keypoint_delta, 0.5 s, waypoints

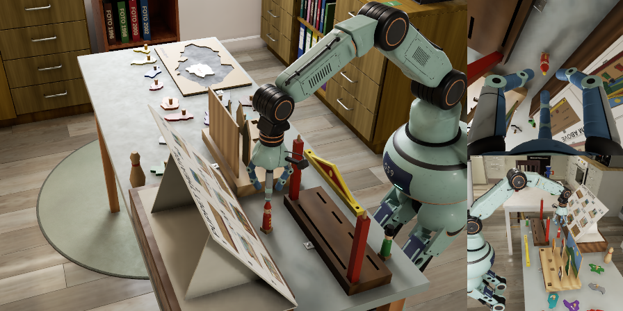R 95 876 1093, 0 100 0, -90 0 -44, 42, tips 0 -29 146, 25 15 147, -25 14 146. Base. Camera 1878, 0 58 82, 100 -1 0

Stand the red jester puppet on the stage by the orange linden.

R500578500492500497509500504t500504500i496497500m504498500 B500500500
